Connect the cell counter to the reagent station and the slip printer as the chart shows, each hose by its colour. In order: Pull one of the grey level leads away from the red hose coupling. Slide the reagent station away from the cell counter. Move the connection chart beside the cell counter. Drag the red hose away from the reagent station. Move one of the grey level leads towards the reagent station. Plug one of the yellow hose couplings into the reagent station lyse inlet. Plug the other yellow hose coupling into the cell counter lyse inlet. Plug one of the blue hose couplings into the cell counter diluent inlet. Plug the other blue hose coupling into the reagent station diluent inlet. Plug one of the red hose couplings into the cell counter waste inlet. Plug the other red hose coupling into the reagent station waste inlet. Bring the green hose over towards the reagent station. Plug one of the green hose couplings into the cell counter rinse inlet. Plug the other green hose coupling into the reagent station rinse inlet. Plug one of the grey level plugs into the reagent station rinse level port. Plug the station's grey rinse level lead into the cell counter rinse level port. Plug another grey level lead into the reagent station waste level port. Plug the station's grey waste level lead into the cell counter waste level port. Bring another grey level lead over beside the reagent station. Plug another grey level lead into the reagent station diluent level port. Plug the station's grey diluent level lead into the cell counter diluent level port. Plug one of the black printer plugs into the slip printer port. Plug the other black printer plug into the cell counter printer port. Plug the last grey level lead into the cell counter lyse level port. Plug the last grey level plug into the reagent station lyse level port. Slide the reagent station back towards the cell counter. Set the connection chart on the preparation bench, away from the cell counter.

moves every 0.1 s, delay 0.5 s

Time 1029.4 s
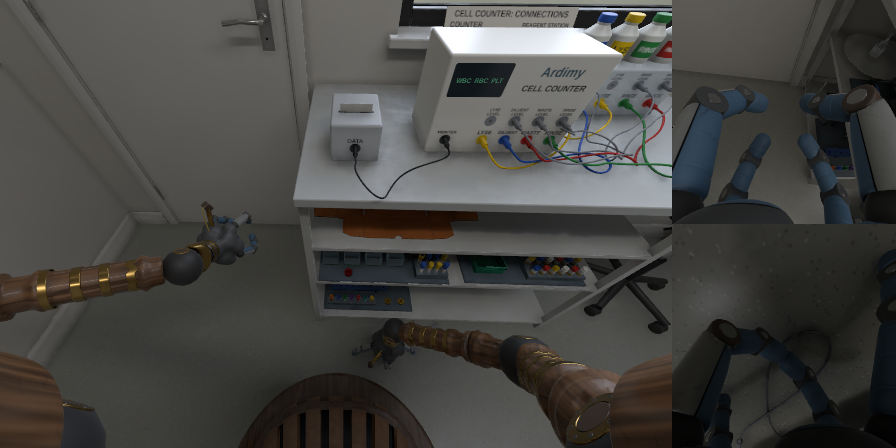C551 R552810328500600500498500600000t500491662i634500667m500507661r366500667e605660285 L424671383512556582560431539055t500537679i538500679m500462679r462500679e336589273 E500550

Ri492500506m500498499r501500500
Rr501500501
Rt500502499i496500503r501500501
Ri497500502r504500503
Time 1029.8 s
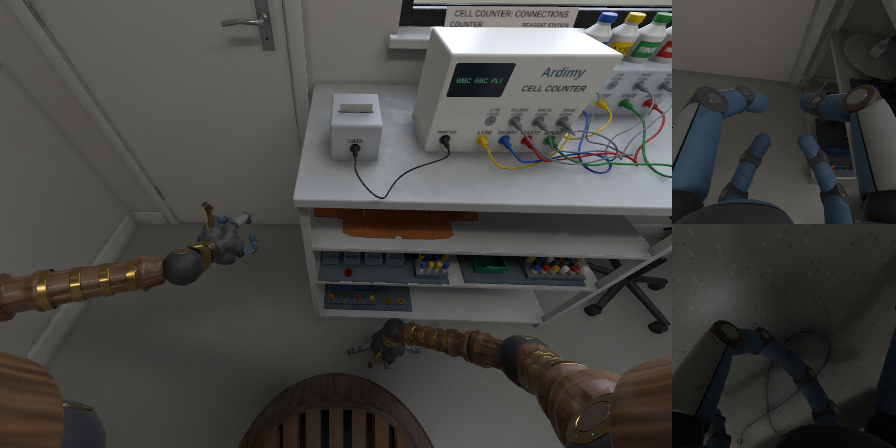C551 R552810328500600500498500600000t500491663i643500660m500507662r360500663e605660285 L424671383512556582560431539055t500537679i538500679m500462679r462500679e336589273 E500550

Rr502500501
Rt500499498i501500499m500501499r499500499
Rt500493499i508500494m500508500r493500494
Rt500488500i513500491m500514501r491500493
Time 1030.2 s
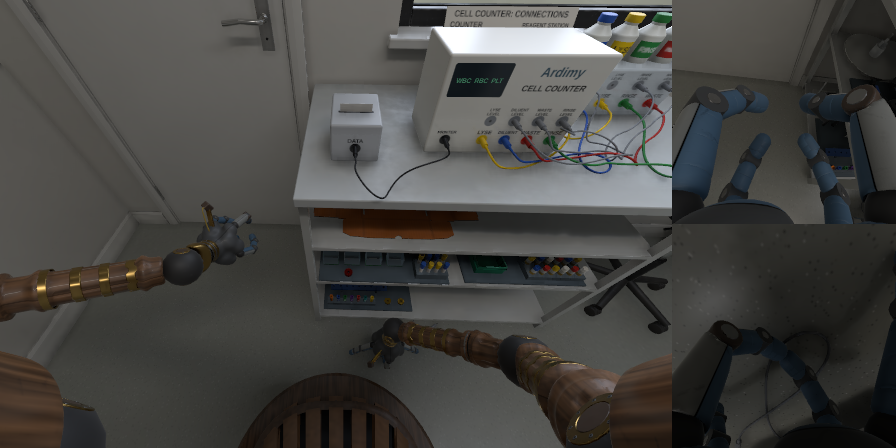C551 R551810328500600500498500600000t500491663i634500667m500507662r361500664e604661285 L424671383512556582560431539055t500537679i538500679m500462679r462500679e336589273 E500550

Rt500489501r492500494
Ri507500494
Rt500498500
hold
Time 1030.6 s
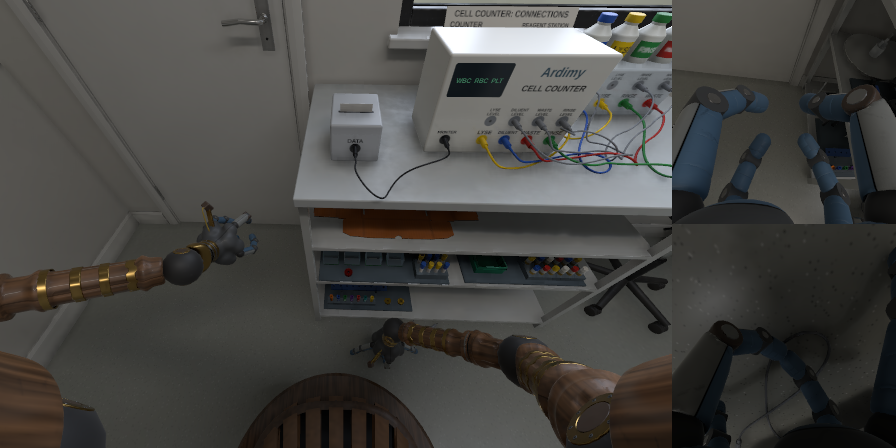C551 R551810328500600500498500600000t500490663i633500668m500508662r363500665e604661285 L424671383512556582560431539055t500537679i538500679m500462679r462500679e336589273 E500550

Rt500501500i501500499
R503499500
R506499501
R505500501
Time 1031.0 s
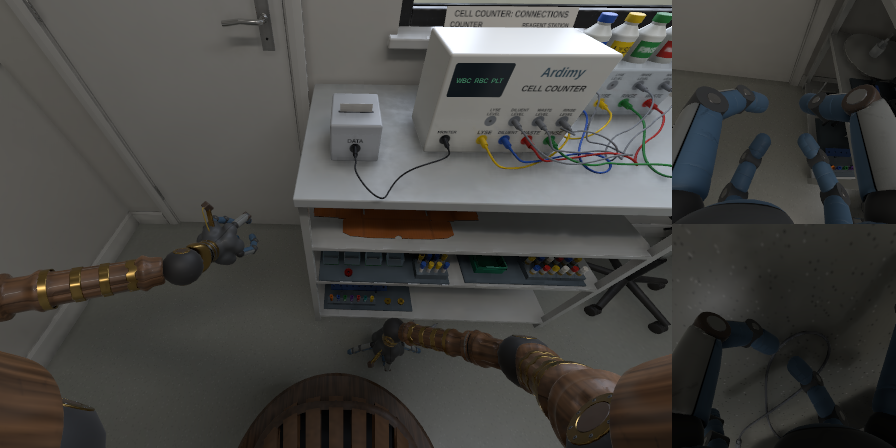C551 R551810328500600500498500600022t500478663i644500659m500521663r354500658e604661285 L424671383512556582560431539055t500537679i538500679m500462679r462500679e336589273 E500550

hold
R501503500500499500500
R501507500
R500509500
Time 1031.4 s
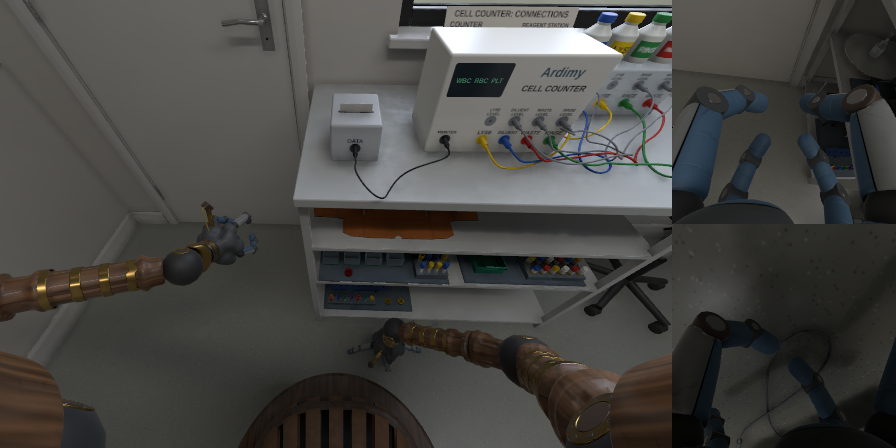C551 R553810328500600500498500600022t500479663i645500658m500521663r355500658e605660285 L424671383512556582560431539055t500537679i538500679m500462679r462500679e336589273 E500550

R499509500
R499507500
R500505500
hold
